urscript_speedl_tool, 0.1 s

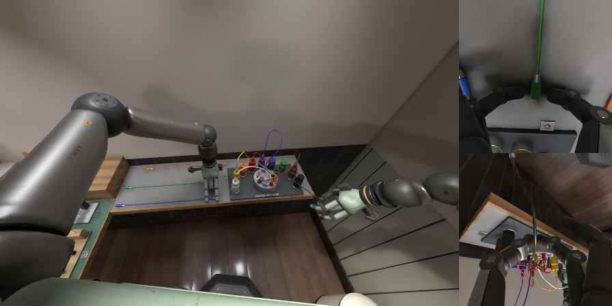R 352 563 281, -43 85 31, -58 0 -81, 0, tips 0 -9 144, 23 41 147, 0 6 145, -23 41 147. L -87 662 432, 0 100 0, -7 0 100, 25, tips 0 23 129, 23 -103 129, 0 -20 131, -23 -101 130. Base. Camera 1512, 0 72 69, 100 0 0

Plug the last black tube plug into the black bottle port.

speedl(in_tool([0.029, 0.039, 0.107, 0.00, 0.00, 0.00]), a=5) # right
rq_move(255) # right
set_thumb([0.000, 0.000, 0.000]) # right
set_index([0.000, 0.000, 0.000]) # right
set_middle([0.000, 0.000, 0.000]) # right
set_ring([0.000, 0.000, 0.000]) # right
speedl(in_tool([0.000, 0.000, 0.000, 0.00, 0.00, 0.00]), a=5) # left
rq_move(204) # left
set_thumb([0.000, 0.000, 0.000]) # left
set_index([0.000, 0.000, 0.000]) # left
set_middle([0.000, 0.000, 0.000]) # left
set_ring([0.000, 0.000, 0.000]) # left
set_base([0.000, 0.000, 0.00])
